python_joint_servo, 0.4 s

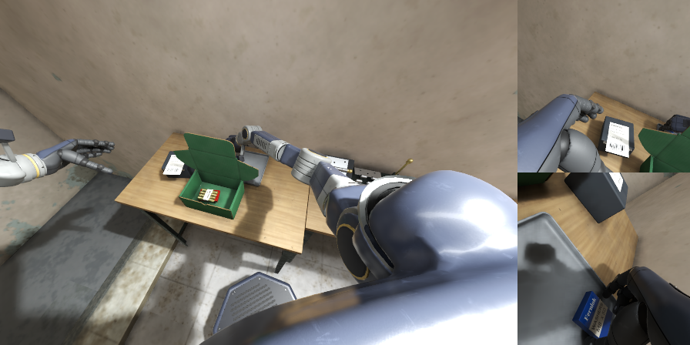R joints 18 60 -66 28 77 -36 -62, 723 -188 24, 27 -21 -94, 63 78 1, 39, tips 15 9 124, 15 84 125, 6 43 74, -10 40 66, -22 39 59. L joints 54 65 -60 72 92 -63 19, 619 229 293, -1 -74 -67, -100 0 0, 96, tips 15 12 123, 21 -106 124, 4 -106 125, -13 -107 122, -28 -104 102. Torso joints 653. Base. Camera 102 -31 686, 54 -26 -80, -43 -90 0
right.servo_j([0.307, 1.049, -1.152, 0.489, 1.337, -0.621, -1.082])
right.gripper.move(0.039)
right.move_thumb(0.015, 0.009, 0.124)
right.move_index(0.015, 0.084, 0.125)
right.move_middle(0.006, 0.043, 0.074)
right.move_ring(-0.010, 0.040, 0.066)
right.move_little(-0.022, 0.039, 0.059)
left.servo_j([0.942, 1.141, -1.040, 1.259, 1.613, -1.095, 0.336])
left.gripper.move(0.096)
left.move_thumb(0.015, 0.012, 0.123)
left.move_index(0.021, -0.106, 0.124)
left.move_middle(0.004, -0.106, 0.125)
left.move_ring(-0.013, -0.107, 0.122)
left.move_little(-0.028, -0.104, 0.102)
torso.move(0.653)
base.move(0.000, 0.000, 0.000)

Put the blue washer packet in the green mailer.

right.servo_j([0.296, 1.044, -1.144, 0.469, 1.343, -0.610, -1.097])
right.move_ring(-0.010, 0.041, 0.066)
right.move_little(-0.021, 0.039, 0.060)
